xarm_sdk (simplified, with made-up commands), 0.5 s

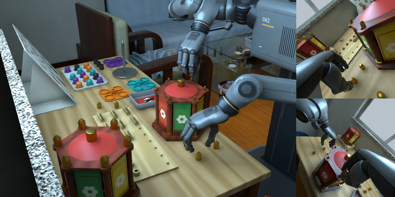R 501 -43 188, 8 4 -100, 92 39 9, 6, tips 16 36 122, 25 59 125, 6 59 125, -13 52 121. L 630 170 63, 6 -3 -100, -89 45 -7, 39, tips 16 -19 123, 26 -74 124, 6 -74 125, -15 -74 121. Base. Camera 1121 754 627, -42 -77 -48, -87 50 -3
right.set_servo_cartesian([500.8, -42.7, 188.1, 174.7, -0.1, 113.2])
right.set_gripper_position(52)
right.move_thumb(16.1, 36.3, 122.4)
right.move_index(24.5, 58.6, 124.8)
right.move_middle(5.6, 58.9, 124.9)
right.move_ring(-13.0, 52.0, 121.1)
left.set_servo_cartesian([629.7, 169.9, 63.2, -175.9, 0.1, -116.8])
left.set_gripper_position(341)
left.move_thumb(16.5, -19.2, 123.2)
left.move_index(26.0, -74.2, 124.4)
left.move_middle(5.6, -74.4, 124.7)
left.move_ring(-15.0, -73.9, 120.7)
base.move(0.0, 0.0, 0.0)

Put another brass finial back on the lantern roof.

right.set_servo_cartesian([500.7, -42.9, 188.2, 174.7, 0.0, 113.2])
right.set_gripper_position(0)
right.move_thumb(22.4, 68.5, 106.1)
right.move_index(22.5, 35.5, 113.8)
right.move_middle(5.6, 44.9, 117.9)
right.move_ring(-13.2, 52.0, 121.2)
left.set_servo_cartesian([630.0, 169.7, 46.5, -175.7, 0.2, -116.8])
left.set_gripper_position(338)
left.move_thumb(16.6, -19.0, 123.1)
left.move_index(25.6, -73.5, 124.2)
left.move_middle(5.6, -74.5, 124.7)
left.move_ring(-15.1, -73.9, 120.7)
